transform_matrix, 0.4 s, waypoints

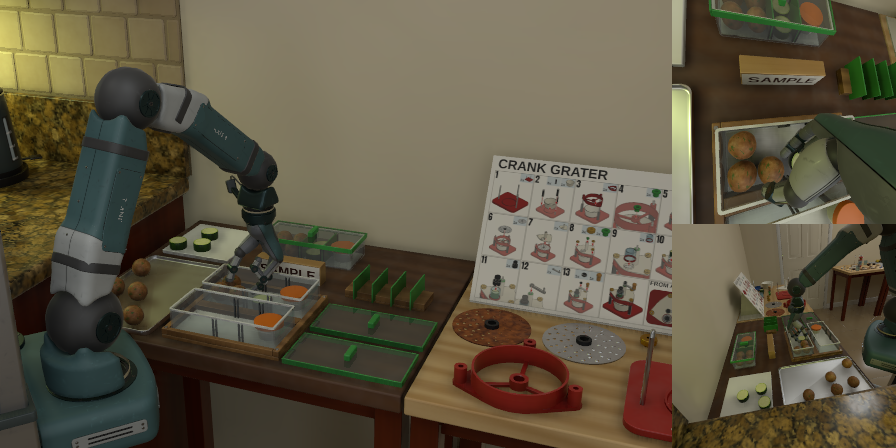R 406 224 55, -60 8 -80, 79 -10 -60, 26, tips 15 19 124, 14 75 125, 7 45 64. Base. Camera -136 -1217 797, 43 82 -38, 89 -46 -1
matrix: 0.123 0.794 -0.595 0.406 0.992 -0.098 0.075 0.224 0.001 -0.600 -0.800 0.055; gripper: 0.026; thumb: 0.015 0.019 0.124; index: 0.014 0.075 0.125; middle: 0.007 0.045 0.064
base: 0.000 0.000 0.000

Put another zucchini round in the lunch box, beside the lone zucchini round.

matrix: -0.067 0.833 -0.549 0.418 0.997 0.079 -0.002 0.286 0.041 -0.547 -0.836 0.101; index: 0.015 0.075 0.125; middle: 0.006 0.044 0.073
